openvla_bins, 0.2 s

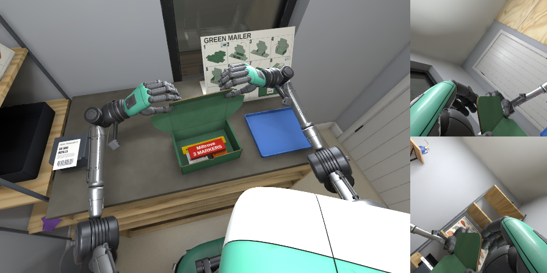R 69 -148 612, -90 38 23, -33 -22 -92, 43, tips 16 19 124, 20 77 125, 4 76 125, -12 76 122, -28 79 109. L -101 -103 581, 83 -8 55, -47 42 78, 42, tips 17 -19 124, 21 -77 126, 4 -76 125, -12 -76 121, -27 -78 110. Base. Camera 679, 1 -55 -84

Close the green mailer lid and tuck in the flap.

128 132 129 156 122 134 113 127 128 128 129 127 128 128 128 128 128 128 128 128 128 128 129 132 129 157 122 134 114 127 129 128 129 129 127 128 128 128 128 128 128 128 128 128 128 128 128
